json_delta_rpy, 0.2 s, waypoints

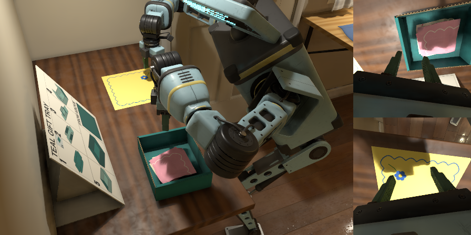R 450 -222 53, 0 0 -100, -60 80 0, 80. L 421 215 139, 0 -4 -100, 15 99 -4, 46. Base. Camera 473 998 823, -8 -76 -65, -100 9 2

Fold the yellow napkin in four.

{"right": {"position": {"x": 21.2, "y": -12.8, "z": 5.7}, "rotation": {"roll": 0.1, "pitch": 0.0, "yaw": 13.7}, "grip": 0.68}, "left": {"position": {"x": 12.8, "y": -59.7, "z": -7.5}, "rotation": {"roll": 2.6, "pitch": 0.0, "yaw": -13.7}, "grip": 0.45}, "base": {"forward": -0.4, "left": 0.4, "turn_left": 0.0}}
